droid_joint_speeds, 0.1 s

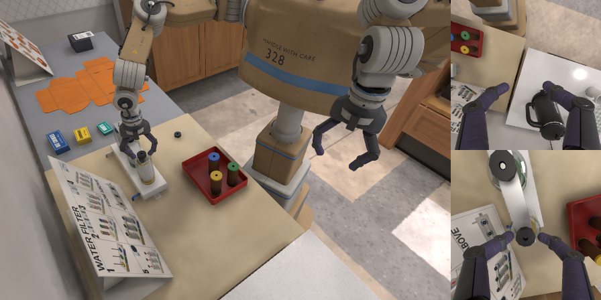R joints 97 26 -126 66 -61 18 -10, 479 -327 177, 0 1 -100, -80 60 0, 38, tips 0 -27 146, 0 27 146. L joints 138 20 -120 86 -84 45 57, 406 237 463, 0 0 -100, -1 100 0, 54, tips 0 35 146, 0 -35 147. Torso joints 632. Base. Camera 871 255 888, -58 -37 -72, -56 82 4

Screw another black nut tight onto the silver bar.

[0.02, -0.01, -0.10, 0.07, 0.11, -0.04, -1.91, 0.70, 0.000, 0.000, 0.000, 0.000, 0.000, 0.000, -0.03, 0.02, 0.02, 0.04, 0.02, -0.04, 0.04, 0.57, 0.000, 0.000, 0.000, 0.000, 0.000, 0.000, 0.012, 0.000, 0.000, 0.00]
